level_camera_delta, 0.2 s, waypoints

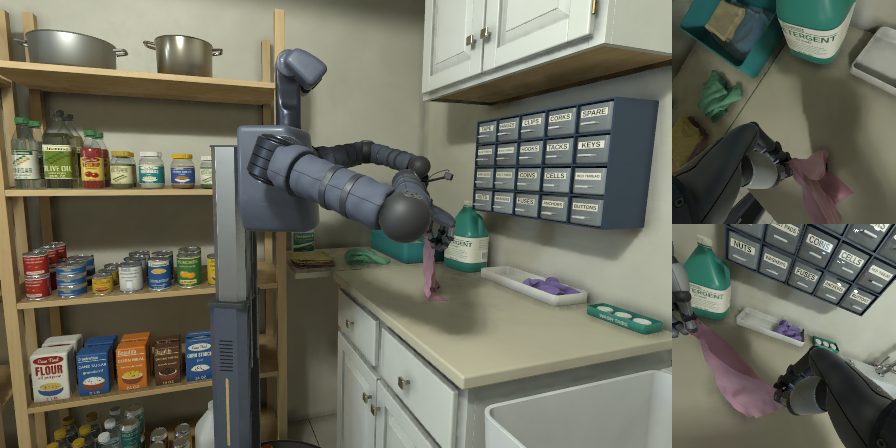R 289 201 1082, 4 96 29, 99 -8 14, 0, tips 15 40 125, 21 51 126, 4 47 126, -13 47 122, -27 49 109. L 297 200 1283, 1 83 -56, 0 -56 -83, 0, tips 14 -43 125, 22 -51 126, 4 -50 125, -13 -47 122, -27 -49 109. Base. Camera 1286, 0 13 99, 100 -1 0

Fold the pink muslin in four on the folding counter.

R469526501502501504500t501516494i499488496m501496498r500501500l500500500 L469527501500500500501t503483494i498510496m500504498r500500500l500500500 B500500500
